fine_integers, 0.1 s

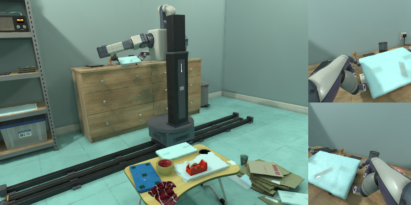R 605 -58 842, 34 56 -76, 91 1 42, 36, tips 15 16 124, 20 90 125, 6 44 75, -10 40 66, -22 40 59. L 615 224 837, 36 -57 -74, -90 1 -44, 32, tips 15 -16 124, 20 -91 126, 5 -35 75, -9 -33 67, -20 -34 60. Base. Camera -1504 1181 978, 80 -53 -27, -56 -82 -5
60469,-5757,84233,-18585,-21438,-10437,3582,1465,1604,12449,1995,9009,12527,573,4361,7460,-978,4033,6615,-2174,3958,5910,61472,22393,83742,18401,-21558,10855,3184,1453,-1587,12444,1960,-9060,12612,546,-3481,7546,-949,-3311,6710,-1995,-3419,6040,0,0,0

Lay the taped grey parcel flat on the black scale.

60350,-5198,84063,-19012,-20985,-10895,3603,1472,1602,12449,2202,9047,12571,620,4309,7399,-980,4045,6616,-2082,3968,5877,61278,21724,83684,18792,-21058,11440,3183,1461,-1592,12444,2238,-9006,12613,545,-3511,7482,-967,-3351,6649,-1997,-3379,6050,1,19,0
